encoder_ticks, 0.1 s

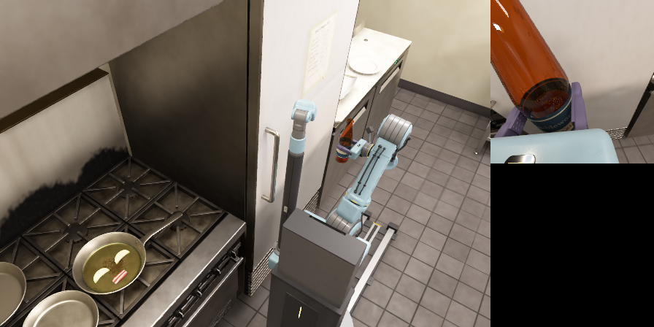R joints 11 25 12 131 60 101 -6, 447 180 252, 7 100 -1, 100 -7 0, 58. Torso joints 512. Base. Camera -941 -226 1435, 59 41 -70, 57 -82 1
2176,2331,2180,3534,2727,3192,1975,58,512,0,0,2048

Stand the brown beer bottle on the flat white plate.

2175,2331,2180,3534,2728,3191,1978,49,513,33,-1,2048
